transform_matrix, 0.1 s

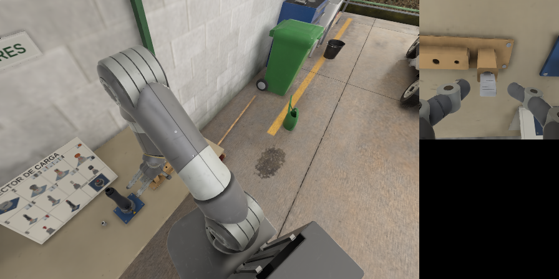R 514 129 98, 30 17 -94, -35 94 6, 51, tips 0 -38 176, 30 125 157, 0 36 178, -30 121 160. Base. Camera 1 115 942, 50 -34 -80, -57 -82 0
matrix: -0.888 -0.347 0.301 0.514 -0.306 0.936 0.174 0.129 -0.342 0.063 -0.938 0.098; gripper: 0.051; thumb: 0.000 -0.038 0.176; index: 0.030 0.125 0.157; middle: 0.000 0.036 0.178; ring: -0.030 0.121 0.160
base: 0.000 0.000 0.000

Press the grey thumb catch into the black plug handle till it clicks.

matrix: -0.888 -0.347 0.301 0.514 -0.307 0.936 0.174 0.129 -0.342 0.062 -0.938 0.097; gripper: 0.042; thumb: 0.000 -0.033 0.176; index: 0.030 0.124 0.158; middle: 0.000 0.032 0.178; ring: -0.030 0.125 0.157
